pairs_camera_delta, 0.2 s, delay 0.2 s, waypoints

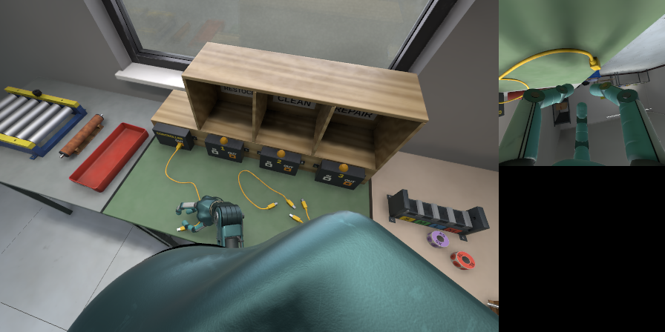R -227 175 726, -85 26 46, -36 35 -86, 31, tips 0 -24 152, 20 12 152, -20 12 153. Base. Head -43 57. Camera 768, 0 -54 -84

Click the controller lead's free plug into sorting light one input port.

position x=+5 y=+23 z=-7 rotation rx=+7.0 ry=+0.5 rz=-15.8 grip=-1 thumb thumb_x=+0 thumb_y=+1 thumb_z=+0 index index_x=+0 index_y=+0 index_z=+0 middle middle_x=+0 middle_y=+0 middle_z=+0 | base forward=+0 left=+0 turn_left=-0.1 | head pan=+0.2 tilt=+0.0
